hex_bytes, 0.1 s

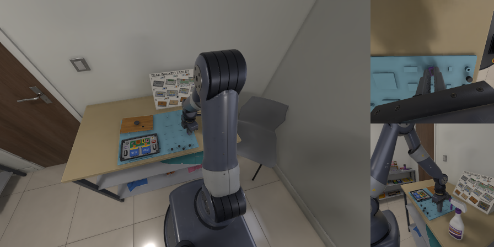R 24 648 460, 0 100 0, 50 0 -86, 10. Base. Camera 676, 0 77 63, 100 0 0

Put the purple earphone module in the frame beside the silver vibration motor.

7FC8007BD800800800EEF800800800
